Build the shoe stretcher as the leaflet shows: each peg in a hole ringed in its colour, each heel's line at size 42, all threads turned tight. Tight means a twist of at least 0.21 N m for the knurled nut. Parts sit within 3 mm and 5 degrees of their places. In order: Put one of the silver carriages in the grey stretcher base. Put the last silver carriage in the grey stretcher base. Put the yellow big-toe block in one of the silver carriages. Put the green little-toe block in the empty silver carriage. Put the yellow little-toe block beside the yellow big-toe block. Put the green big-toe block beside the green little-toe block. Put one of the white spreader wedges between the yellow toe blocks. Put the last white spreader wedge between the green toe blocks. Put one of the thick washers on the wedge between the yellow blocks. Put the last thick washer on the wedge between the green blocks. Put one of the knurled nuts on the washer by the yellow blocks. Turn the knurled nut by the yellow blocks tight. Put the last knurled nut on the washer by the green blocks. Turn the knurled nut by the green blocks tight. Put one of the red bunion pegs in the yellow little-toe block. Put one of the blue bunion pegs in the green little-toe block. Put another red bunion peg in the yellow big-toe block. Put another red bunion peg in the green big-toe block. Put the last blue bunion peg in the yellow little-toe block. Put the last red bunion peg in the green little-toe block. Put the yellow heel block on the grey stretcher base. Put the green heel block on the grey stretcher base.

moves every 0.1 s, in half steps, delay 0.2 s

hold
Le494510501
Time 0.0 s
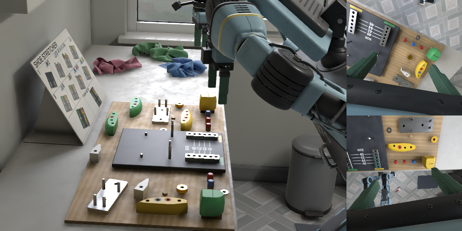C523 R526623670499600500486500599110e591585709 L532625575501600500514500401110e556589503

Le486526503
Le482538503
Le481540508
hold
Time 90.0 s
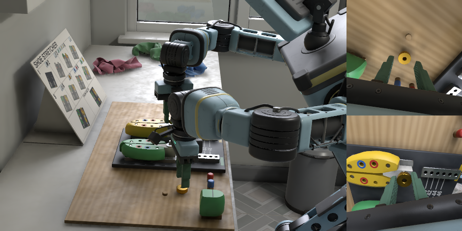C523 R504671637500600500599500517029e544619703 L511681558501600501478499598044e553615493

R500500500500506500500 L500502500
R500500500500526500500 L500510500
R500500500500550500500 L500520500
R500500500500554500500 L500520500
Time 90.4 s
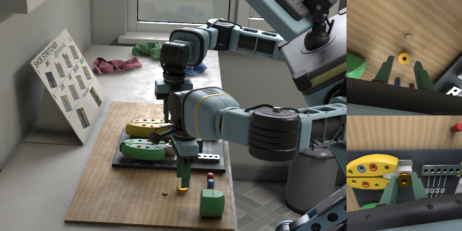C523 R504671637500600500599500512029e544619703 L511681558501600501478499598044e553615493

R500500500500546500500 L500518500
R502502500500540500500 L498516500
R500502500500526500500e505450495 L498514500e498504498
L500512500e498504500
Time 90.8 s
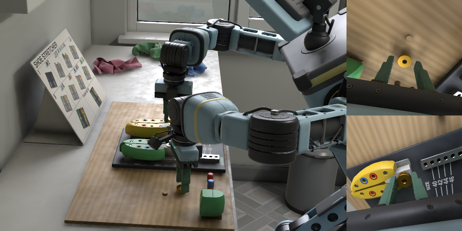C523 R504671637500600500597500476029e544619703 L511685558501600501478499598044e552617494

L500508500e498502500
Le498502500
hold
hold
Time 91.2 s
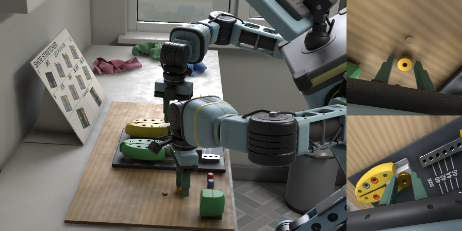C523 R504671637500600500595500469028e544613702 L511687558501600501478499598044e552618494

R500500500500502500510 L500500500500500500460
L500500500498500500460
L500500500500500500466
L502500500500500500500
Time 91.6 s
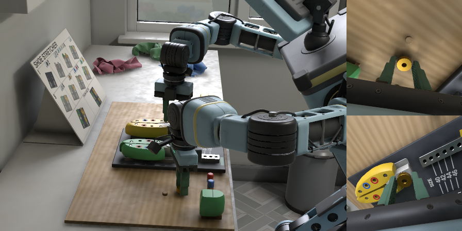C523 R504672637500600500595500469038e544613702 L511687558501600500478500598029e552618494

R500498500 L500498500
R502476502 L500482508500492500500
R505448505500496500492e507472503 L496460519500482500500
R533454524500466500500e518472531 L492450542500462500500
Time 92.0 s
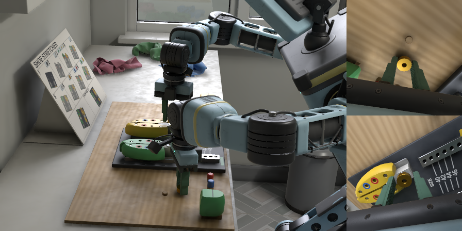C523 R504670637500600500595500468038e544612702 L511686559501600501476500597029e552617494

R569484550500432500500e532492569 L486450566500438500500
R589514568500414498500e542510590 L483456581498426500500
R593532571500408498500 L482458587500420500500
R586542565500412500500 L482462587500418500500e464468578
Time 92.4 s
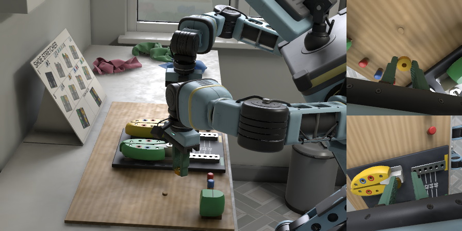C523 R517665646499600500600501510030e551609715 L508676571500600500440500580029e546611504

R576544554500424500500 L482464585500418500500e469466581
R557546540500444498500 L484468583500422500500
R533542524500468498500 L486476574502430502500
R516528509502486498500 L488490555502446502500
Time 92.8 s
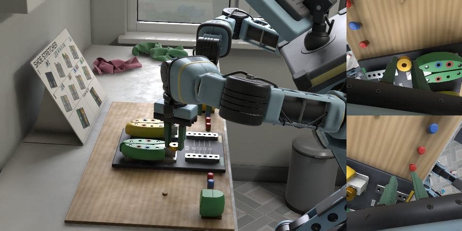C523 R532673657499600500582501558030e558614727 L505669588501600500407501538029e540606517

R507510503502496500500 L493504536500464500500
L496508519500480500500
hold
hold
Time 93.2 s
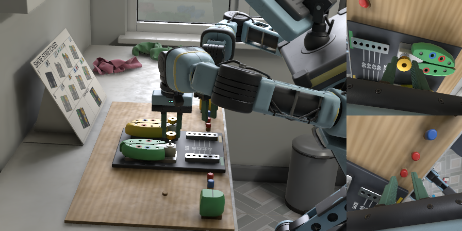C523 R535678659499600501575500566030e561618731 L503667599500600501400500503029e537604529

hold
L500506498
L500512498
L500514500
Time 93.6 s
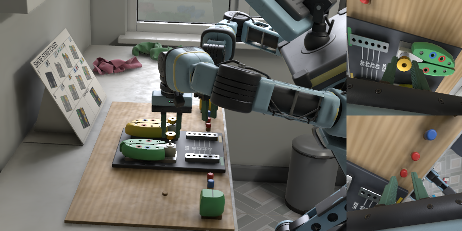C523 R535678659499600501575500566030e561618731 L503668599500600501400500502029e537604529

L500510500
L500510500
L500510500500508500500
L500506500500548500500
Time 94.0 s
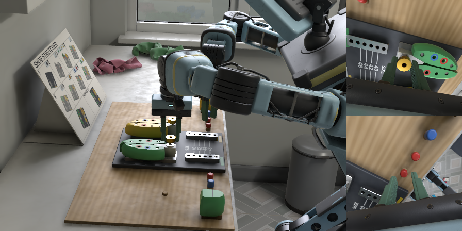C523 R535678659499600501575500566030e561618731 L503670599500600501400500502029e536605529

L500504500500592500500
L500504500500614500500e498512498
L500504500500620500500
L500504500498620500500
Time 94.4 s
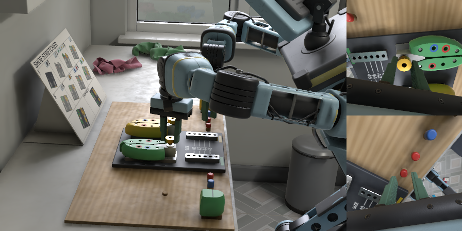C523 R535678659499600501575500566030e561618731 L503671599500600501416500555029e536608529

L500504500500620500500
L500504500500620500500
L500504500500620500500
L500504500500620500500e500506498
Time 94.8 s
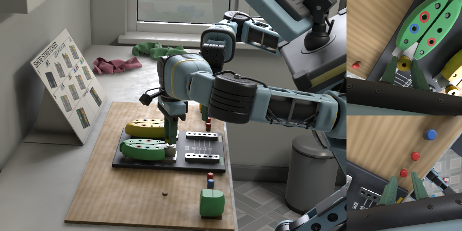C523 R535678659499600501575500566030e561618731 L503671599501600500489500599029e535611529

L500504500500620500500
L500504500500622500500
L500504498500620500500
L500502498500620500500
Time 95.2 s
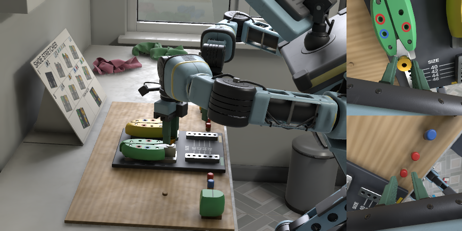C523 R535678659499600501575500566030e561618731 L503671599500600500570499571029e535613528

L500502498500620500500
L500502498500620500500e500504498
L500502498500618500500
L500502498500620500500
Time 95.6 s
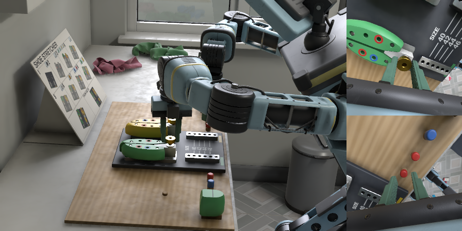C523 R535678659499600501575500566030e561618731 L503671599500600501600500491029e535615528

L500502500500620500500
L500502500500620500500
L500502500500620500500
L500502500500618500500e498504502
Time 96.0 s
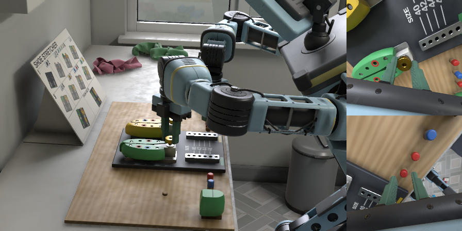C523 R535678659499600501575500566030e561618731 L503671599500600501556501417029e534617528

L500502500500618500500
L500502500500618500500
L500502500500612500500
L500502500500570500500
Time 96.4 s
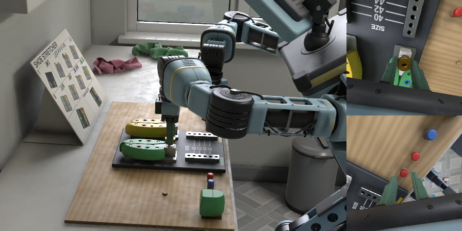C523 R535678659499600501575500566030e561618731 L503671599500600501471501404029e534619528

L500502500500526500500
hold
hold
L500502500500500500510
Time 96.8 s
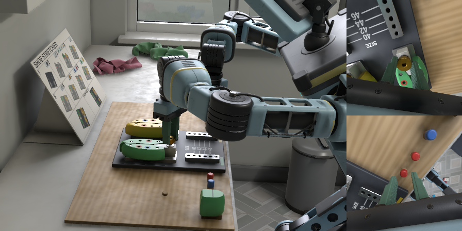C523 R535678659499600501575500566030e561618731 L503671599501600501443501418029e534620528

L500502500500500500507
hold
hold
L500498500500492500500
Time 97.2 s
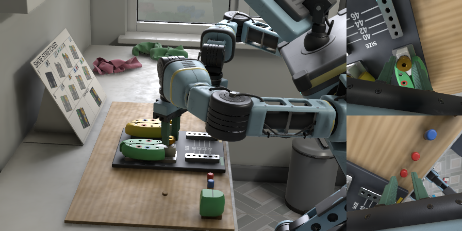C523 R535678659499600501575500566030e561618731 L503671599501600501443501418036e534620528

L500498500500452500500e503490495
L500500500500410500500
L500500500500392500500
L500500500500388500500
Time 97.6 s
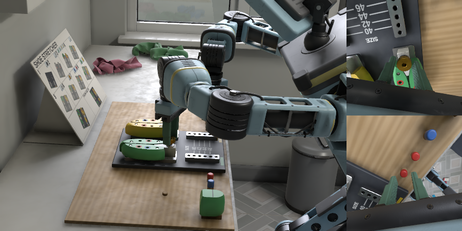C523 R535678659499600501575500566030e561618731 L503671599500600501464501407036e534619528

L500498500500386500500
L500500500500386500500e500488502
L500500500500384500500
L500500500500382502500
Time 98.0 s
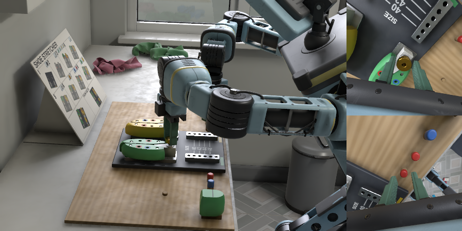C523 R535678659499600501575500566030e561618731 L503671599501600500555500416036e534617528

L500500500500380500500
L500500498500378500500e502486498
L500498500500380500500
L500498500500380500500
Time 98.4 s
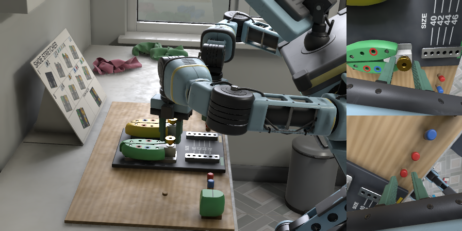C523 R535678659499600501575500566030e561618731 L503671599500600500599500490036e534615528

L500502500500380500500
L500500500500378500500
L500498500500382500500e502486502
L500498500500380500500
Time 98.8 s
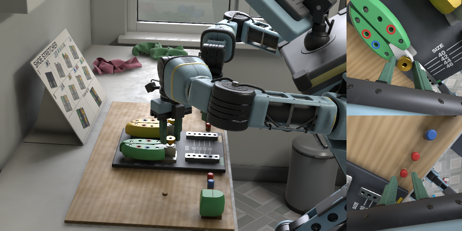C523 R535678659499600501575500566030e561618731 L503671599500600500578500563036e535614528

R500500500 L500500500500380500500
L500500502500380500500e504484499
L500500500500380500500
L500500500500380500500
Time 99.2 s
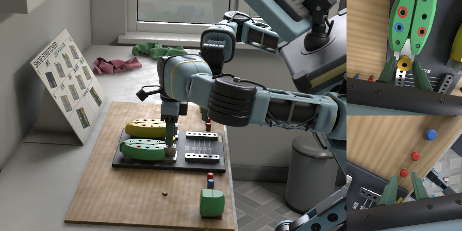C523 R535678659499600501575500566030e561618731 L503671599501600501488499599036e535611528

L500502500500380500500
L500500500500382500500e504482501
L500498500500382500500
L500498500500382500465
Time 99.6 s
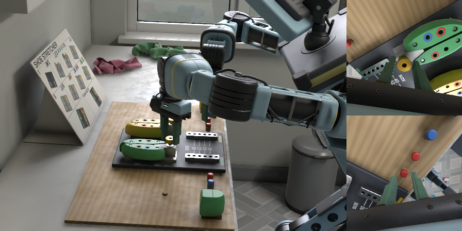C523 R535678659500600501575500566030e561618731 L503671599500600501415500553036e536608529

L500500500500416498500
L500500500500462498500
hold
hold
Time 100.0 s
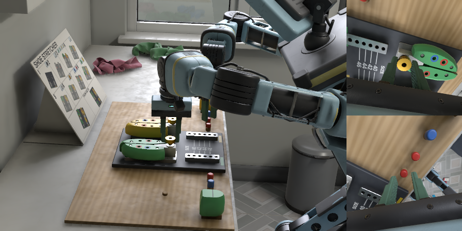C523 R535678659499600501575500566030e561618731 L503671599500600501400500497029e536605529

L500500500500536500500
L500502500500584500500
L500502500500612500500
L500502500500620500500e498512498
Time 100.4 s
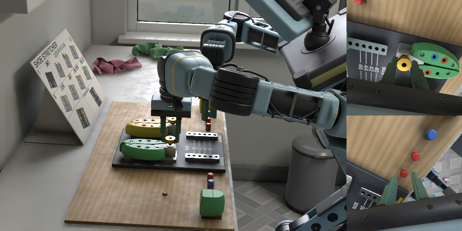C523 R535678659499600501575500566030e561618731 L503671599500600501403500524029e536607529

L500502500500620500500
L500502500500620500500
L500502500500620500500
L500502500500620500500e498508500
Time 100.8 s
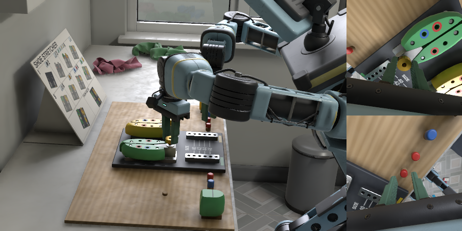C523 R535678659499600501575500566030e561618731 L503671599500600500448500586028e535609529

L500502500500620500500
L502502500500622500500
L500502500500620500500
L500502498500620500500
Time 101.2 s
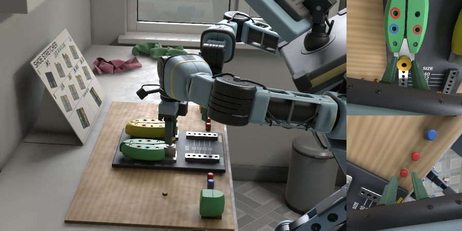C523 R535678659499600501575500566030e561618731 L503671599500600500534500594028e535611529

L500502498500620500500
L500502498500622500500e500506498
L500502498500620500500
L500502498500620500500
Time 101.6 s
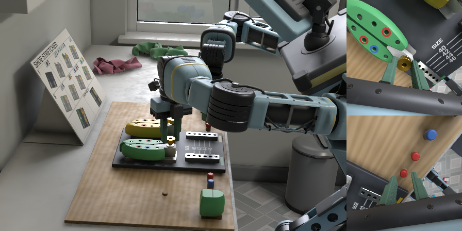C523 R535678659499600501575500566030e561618731 L503671599500600500598500521029e535615528

L500502498500618500500
L500502498500616500500
L500502498500616500500e500506498
L500502498500614500500
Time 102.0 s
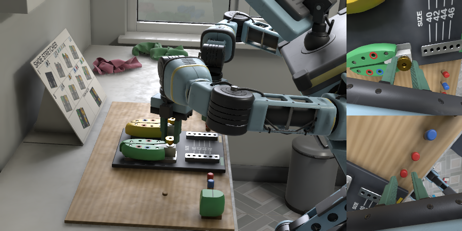C523 R535678659499600501575500566030e561618731 L503671599500600500584500446028e534616528

L500502498500616500500
L500502498500614500500
L500502498500616500500e500500500
L500502500500614500500
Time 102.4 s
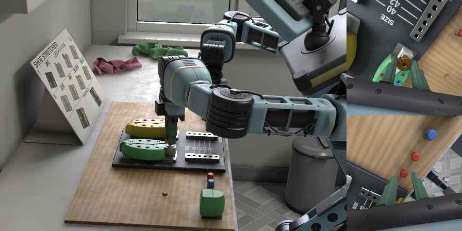C523 R535678659499600501575500566030e561618731 L503671599500600501515501401028e534618528

L500502500500598500510
L500502500500554500508
hold
L500498500
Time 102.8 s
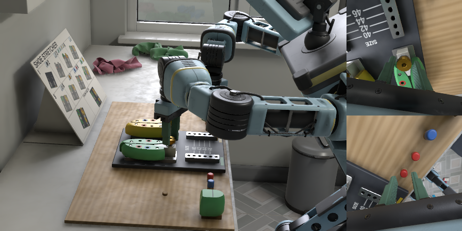C523 R535678659500600501575500566030e561617731 L503671599500600501442501418037e534619528

L500498500500482500500
L500500500500438500500
L500500500500402500500
L500500500500388500500
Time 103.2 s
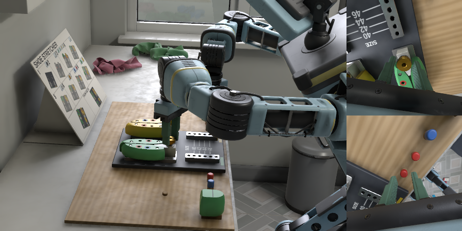C523 R535678659499600501575500566030e561617731 L503671599500600501460501408037e534619528

L500500500500386500500e500488502
L500500500500384500500
L500498500500384500500
L500500500500388500500
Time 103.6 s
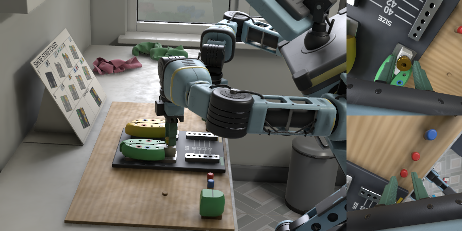C523 R535678659499600501575500566030e561617731 L503671599500600500542500409037e534617528

L500500500500386500500
L500500500500386500500e502486498
L500500500500384502500
L500500500500382500500
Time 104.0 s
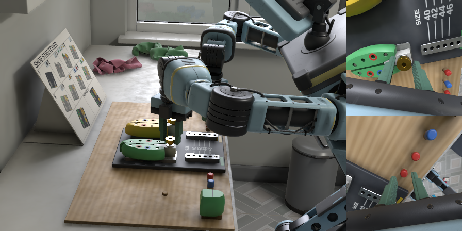C523 R535678659499600501575500566030e561618731 L503671599500600500596500471037e534616528

L500498500500382500500
L500500500500380500500
L500500500500380500500e502484502
L500500500500378500500
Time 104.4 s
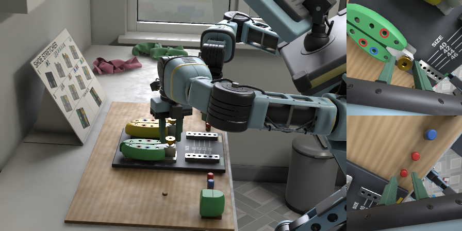C523 R535678659499600501575500566030e561618731 L503671599500600500583500555037e535614528

L500500500500378500500
L500504500500382500500
L500500500500380500500
L500500502500380500500e503484504
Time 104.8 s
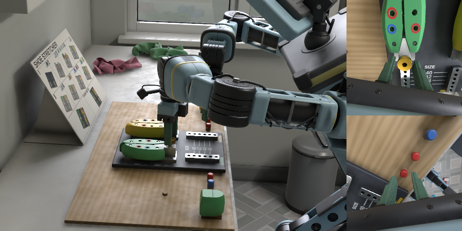C523 R535678659500600501575500566030e561617731 L503671599501600500509500600037e535612528

L500500500500380500500
L500498500500382500500
L500498500500380500500
L500500500500380500500e503480506
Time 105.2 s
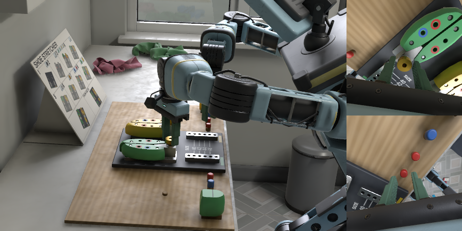C523 R535678659499600501575500566030e561618731 L503671599500600501427500569037e536609529

L500500500500382500500
L500498500500420500500
L500502500500466500500
hold
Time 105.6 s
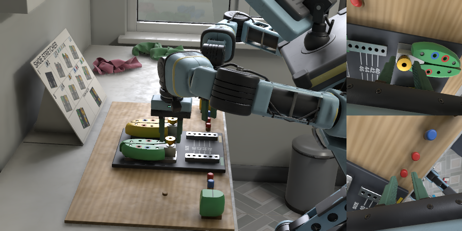C523 R535678659499600501575500566030e561618731 L503671599500600501400500498036e536605529

L500500500
L500500500500502500464
hold
hold
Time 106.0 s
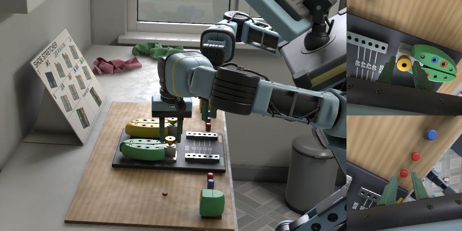C523 R535678659499600501575500566030e561618731 L503671599500600501400500495036e536605529

hold
L500500500500504500500
L500500500500540500500
L500500500500586500500
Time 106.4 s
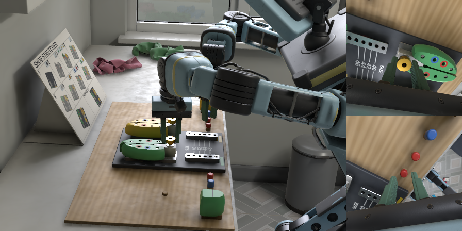C523 R535678659499600501575500566030e561618731 L503671599500600501400500497029e536606529

L500500500500614500500
L500500500500620500500
L500500500500620500500
L500500500500620500500e498508500
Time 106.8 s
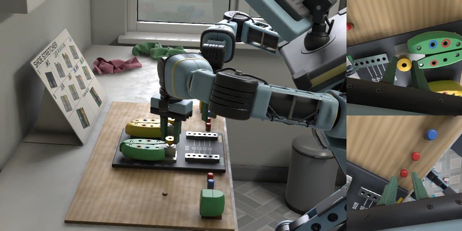C523 R535678659499600501575500566030e561618731 L503671599500600501424500565028e535609529

L500500500500620500500
L500500500500620500500
L500500500500622500500
L500500500500620500500
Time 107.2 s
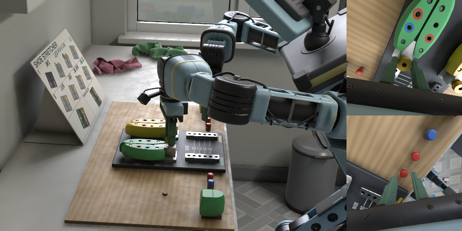C523 R535678659499600501575500566030e561618731 L503671599501600501504499600028e535612528

L500500500500620500500e500506498
L500500498500620502500
L500500498500622502500
L500500498500620500500
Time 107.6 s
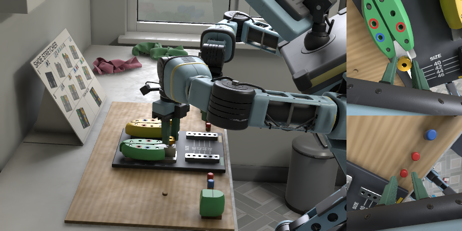C523 R535678659499600501575500566030e561617731 L503671599500600501581499559029e535614528

L500500500500618500500
L500500500500616500500
L500500498500616500500e498502502
L500500498500616502500
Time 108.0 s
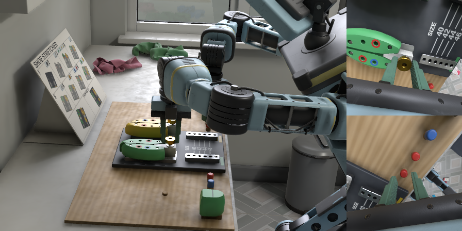C523 R535678659499600501575500566030e561617731 L503671599500600501597500476028e534617528

L500500498500614502500
L500500500500614500500
L500500500500614500500
L500500500500616500500
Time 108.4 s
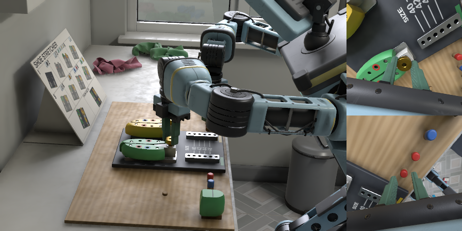C523 R535678659499600501575500566030e561618731 L503671599500600501546500411029e534618528

L500500500500616500500e500500500
L500500500500616500500
L500500500500596500510
L500500500500552500508
